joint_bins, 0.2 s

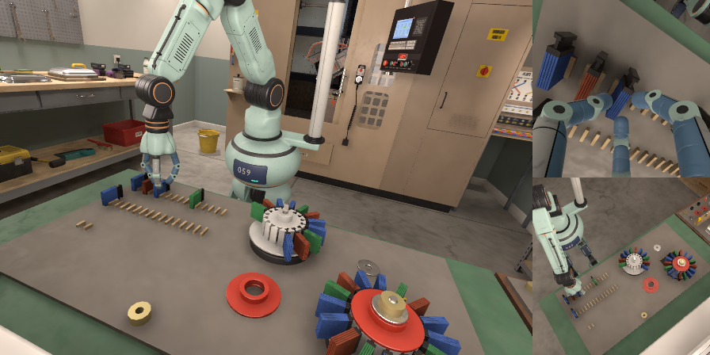R joints 18 26 114 5 32 -112, 403 -136 857, -1 1 -100, 0 100 1, 25, tips 0 -20 146, 19 11 147, -17 10 147. Torso joints 253. Base. Camera 971 350 1208, -88 -26 -40, -33 94 11

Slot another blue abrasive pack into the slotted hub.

128 130 128 128 127 129 28 128 131 128 125 126 128 131 126 128 128 128 128 128
